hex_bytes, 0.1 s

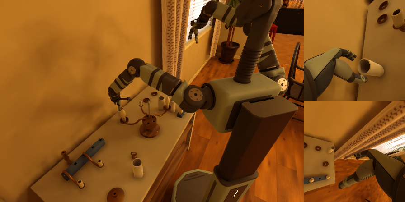R 268 311 1086, 0 100 0, -25 0 97, 81, tips 13 -11 103, 20 89 104, 5 90 105, -9 34 55. L -254 718 900, -1 100 -1, 25 -1 -97, 63, tips 12 -1 104, 20 -78 105, 5 -77 105, -8 -34 55. Base. Camera 1642, -1 60 80, 100 2 0

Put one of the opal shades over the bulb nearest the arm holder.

80080080080080080000080080080080080080080080080080080080080C7F984C800800800359800800800800800800800800800800800800800800800
